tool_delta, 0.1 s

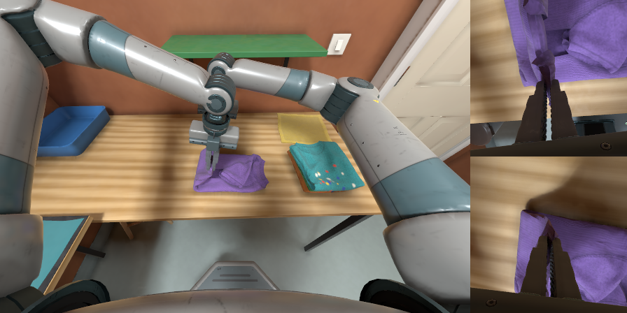R -81 425 469, -18 98 0, 98 18 -2, 6. L -82 426 328, -18 98 0, 98 18 -2, 6. Base. Head 0 49. Camera 556, 0 75 66, 100 0 0

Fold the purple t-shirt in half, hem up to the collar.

R500499500500500500501 L500499500500500500501 B500461500 E499500
